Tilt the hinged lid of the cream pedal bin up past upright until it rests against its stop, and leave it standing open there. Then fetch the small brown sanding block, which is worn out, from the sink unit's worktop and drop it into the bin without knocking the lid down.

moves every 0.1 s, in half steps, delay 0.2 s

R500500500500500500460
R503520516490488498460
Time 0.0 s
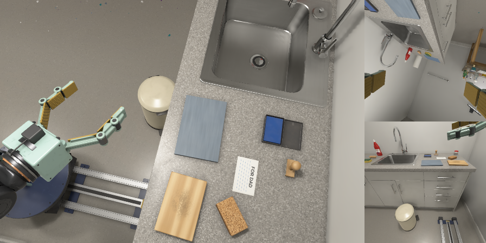C570 R446672330555523580417522551176e381536270

R507550540476468497460
R510570556466458497460
R508572556462456495460
R506568554462456493460
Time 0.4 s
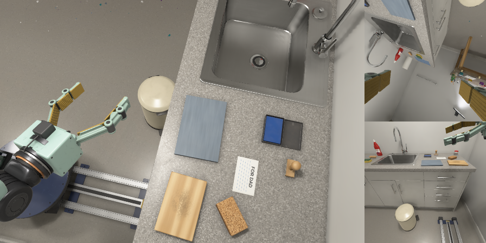C570 R448681337539534586409530529145e386538275

R506568554460458491460
R504566554460460489460
R502564554458460487460
R504566554458460487460
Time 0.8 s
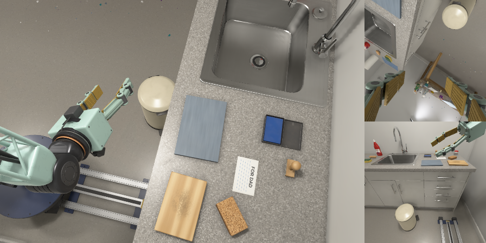C570 R449696349513555583409540487087e393541289

R502566556460460485460
R496570554462460485460
R488574550462458485460
R485584544463458483471
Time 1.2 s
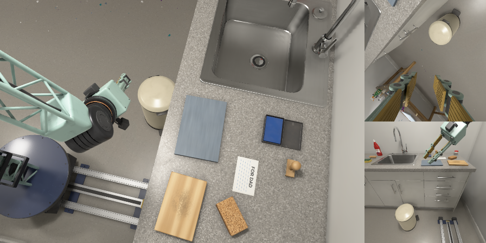C570 R449712361495575566424540448029e398543308

R481594533463458483500
R487598522463458483500
R498598512465458481500
R508600504467456477500
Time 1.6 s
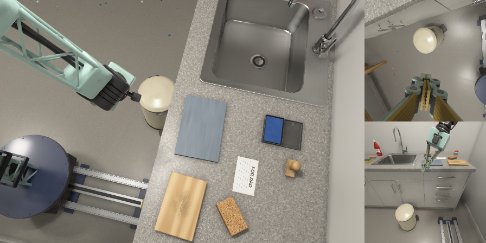C570 R446732369487590541452531418000e404550327

R518600501469456475500
R530600503471456473500
R536600503473456471500
R540600507479454469500
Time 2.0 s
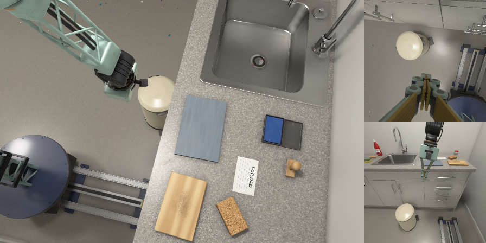C570 R451754370492598518488517402000e411563344

R542598513483454469500
R537590517487460474500
R529580521491466476500
R523574519495468478500
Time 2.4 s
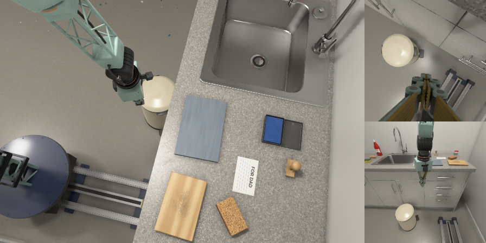C570 R460775373507600506525504403000e418579356

R515564519499472482500
R509556518502476486500
R507550516504478488500
R505556520504476488500
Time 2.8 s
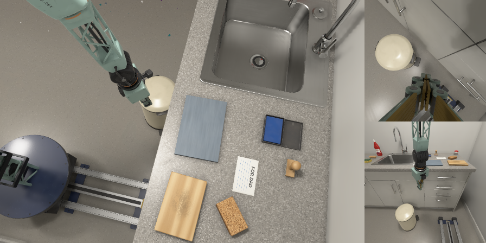C570 R465789378518598507546498411000e422592363

R499570530506470488500
R493588540510464486500
R497600532514466486500
R506602514518470487500
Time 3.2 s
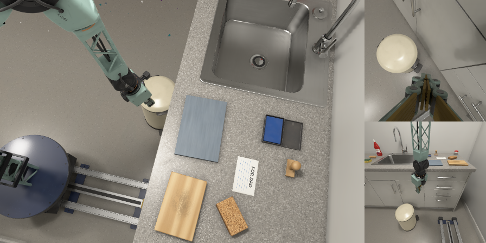C570 R466805386523596516565497424000e427607366

R516604499524472487500
R520608491526474487500
R522606489528476487500
R522602489531478485500
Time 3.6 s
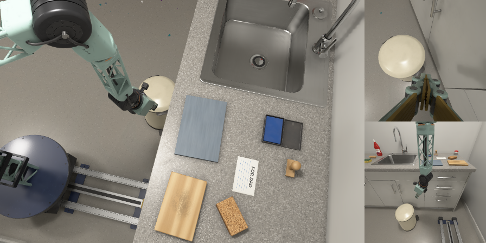C570 R469828388526591534580499440000e437634357

R522596489531480485500
R520592489531482483500
R518580487529486485500
R514564486522488487500
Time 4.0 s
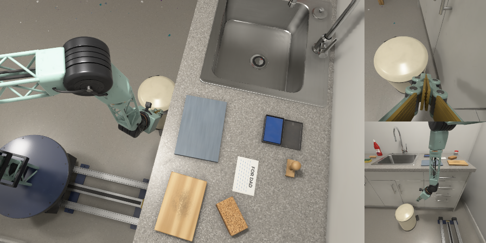C570 R474849388527579555589501455000e442664340

R508536490514494490500
hold
hold
hold
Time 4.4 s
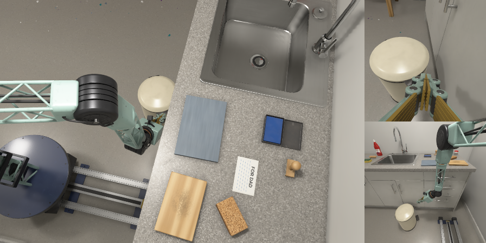C570 R476858386528571565592501461000e442680330

hold
hold
R500502498
R500502498
hold
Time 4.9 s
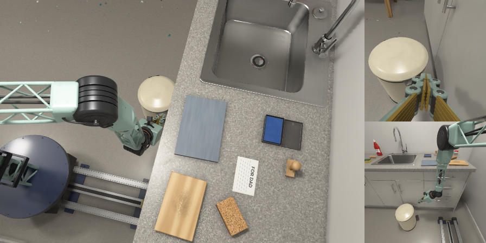C570 R476858386528571565592500460000e442680330

hold
R498546504
R498590510
R496610512
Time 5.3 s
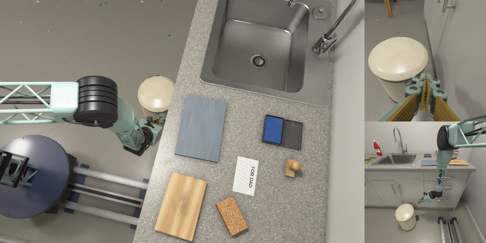C570 R476861386528571565592500460000e442684330

R496598510
R494588510
R496574514
R495554520
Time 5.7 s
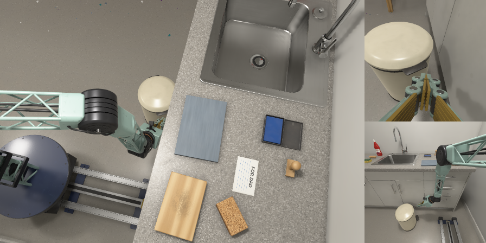C570 R475884389527571566592502461000e436707331

R493536528
R491520536
R491512538
R493492526
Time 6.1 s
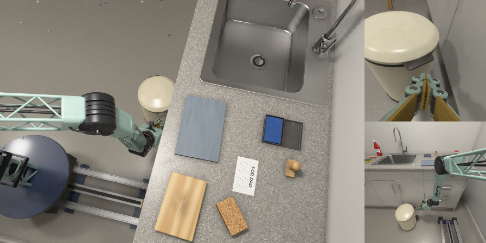C570 R474892395528570565592501460000e432716336

R498472512
R502452504
R500438506
R498420510
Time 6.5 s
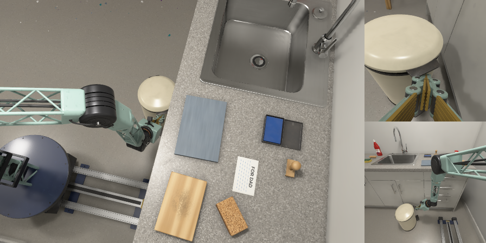C570 R473887398529571564591500459000e433710341

R497406516
R495402526
R493404534
R493408544
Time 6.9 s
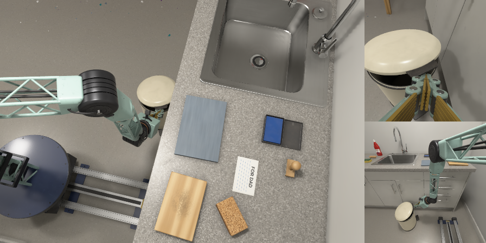C570 R472868401530571564591499459000e438690345

R490410550
R488416558
R486420564
R486426572
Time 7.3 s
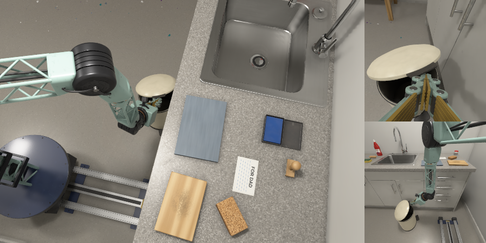C570 R470849411530571564591499459000e438670356

R485432578
R483440581
R481446585
R479456587
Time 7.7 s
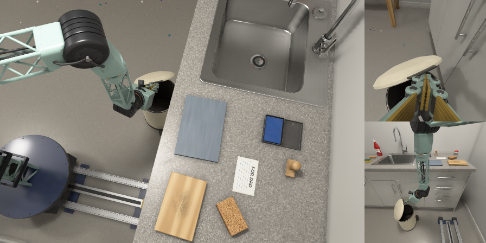C570 R466834427529571564591500459000e434655370

R479464587
R481474579
R484482571
R486488562
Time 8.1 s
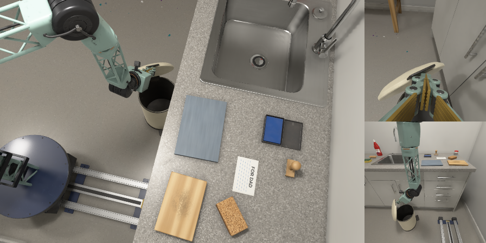C570 R462825446529571564591500459000e427648386

R488494554
R491496542
R491498534
R491500532
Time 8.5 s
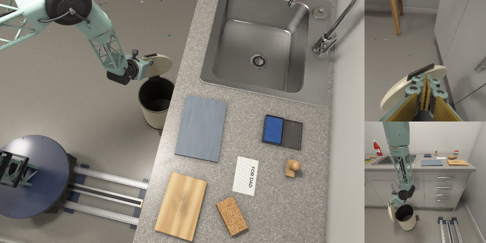C570 R459824458528571564591500459000e422646396

R493502530
R497500518
hold
R500500500
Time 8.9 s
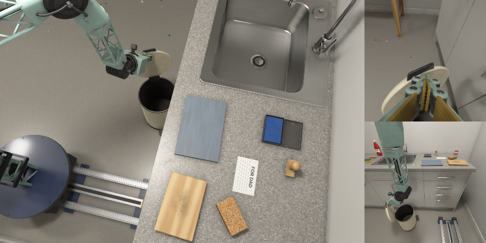C570 R458824464528571564591500460000e419647400

hold
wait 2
R500498500
R500498502
hold
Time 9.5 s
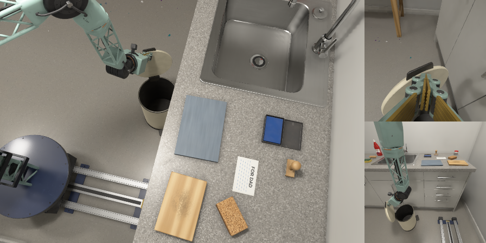C570 R458824464528571565591500460000e419647400

hold
hold
R509474462
R520446427
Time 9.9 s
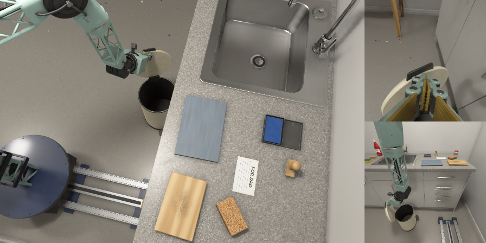C570 R458823464528571565591500460000e419647400

R525430413500504502500
R521432419498506502500
R517428422496508502500
R515424422496512504500
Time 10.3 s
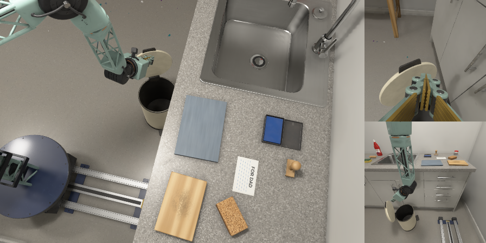C570 R462810447531571563590500457000e424633388

R508420428494518506500
R504416428494520506500
R502414434492522506500
R504414434492524504500
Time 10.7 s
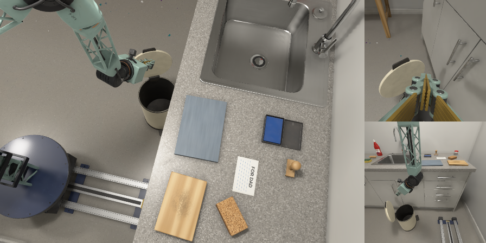C570 R464792431536573557584500446000e424612378

R502410438492526504500
R502412436492526504500
R502410438494526502500
R502410438494526502500
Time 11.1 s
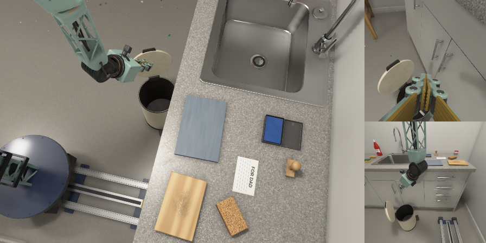C570 R464773417544577546573500431000e417590373

R508410440496526502500
R516408443496526500500
R520412441498528502500
R520412439500530502500
